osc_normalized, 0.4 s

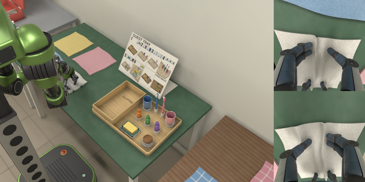R 384 202 18, 0 0 -100, -100 -1 0, 38, tips 0 -29 145, 12 26 146, -12 26 146. L 383 372 19, 1 0 -100, 100 1 1, 39, tips 0 30 145, 12 -27 146, -12 -27 146. Base. Camera -197 -1043 1312, 49 49 -72, 72 -70 0

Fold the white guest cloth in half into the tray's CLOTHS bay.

[0.001, 0.000, 0.008, 0.000, 0.000, 0.000, 0.64, 0.000, 0.097, -0.015, 0.000, -0.076, -0.012, 0.000, -0.069, -0.008, 0.000, 0.000, 0.000, 0.000, 0.000, 0.000, 0.55, 0.000, -0.068, -0.013, 0.000, 0.069, -0.011, 0.000, 0.067, -0.013, 0.000, 0.000, 0.000]
